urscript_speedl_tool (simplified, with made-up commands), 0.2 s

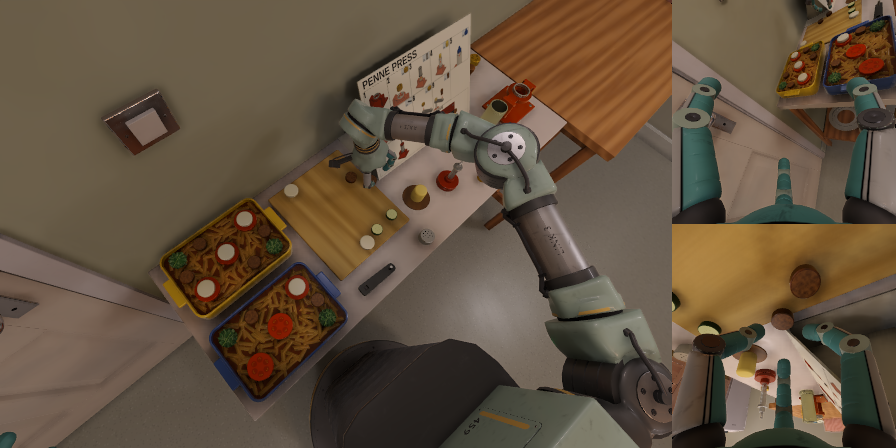R 158 773 473, 27 96 10, 21 -16 96, 50, tips 0 -33 147, 28 16 147, -29 16 147. L -359 593 -134, 24 34 91, 95 9 -29, 142, tips 0 82 147, 71 -41 147, -71 -41 147. Base. Camera 840, 7 92 38, 100 -7 0

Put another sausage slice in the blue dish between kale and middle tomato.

right: speedl(in_tool([0.002, -0.004, 0.028, 0.01, -0.05, -0.03]), a=5)
right: rq_move(165)
right: set_thumb([0.000, 0.000, 0.000])
right: set_index([0.000, 0.000, 0.000])
right: set_middle([0.000, 0.000, 0.000])
left: speedl(in_tool([0.000, 0.000, 0.000, 0.00, 0.00, 0.00]), a=5)
left: rq_move(0)
left: set_thumb([0.000, 0.000, 0.000])
left: set_index([0.000, 0.000, 0.000])
left: set_middle([0.000, 0.000, 0.000])
set_base([0.000, 0.000, 0.00])
